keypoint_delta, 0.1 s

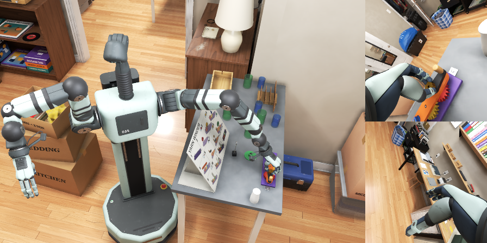R -518 976 656, 0 100 0, 33 0 -94, 81, tips 13 -10 103, 18 89 104, 3 90 105, -11 90 102. L 461 1315 963, 1 100 1, -88 1 48, 16, tips 13 -25 104, 19 -51 104, 5 -56 105, -8 -36 47. Base. Camera 1382, 1 71 71, 100 -1 0

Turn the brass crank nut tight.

R500500501 L501500501516500498482500503t500472488i499510497m500515494r500500500 B500500500
